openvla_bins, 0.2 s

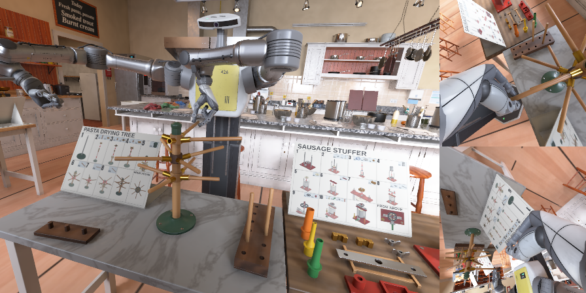R -637 -171 805, 94 26 -22, -2 69 72, 0, tips 17 40 134, 20 53 135, 7 47 74, -11 45 66. L -89 -101 830, -55 82 18, -83 -55 -3, 4, tips 16 -37 134, 17 -66 135, 7 -48 68, -11 -47 60. Base. Camera 471, 6 -96 -27

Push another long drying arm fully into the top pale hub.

128 128 128 128 128 128 0 128 128 128 128 128 128 128 128 128 128 128 128 131 125 130 128 128 128 31 128 130 128 128 126 128 128 128 132 128 129 131 128 128 128
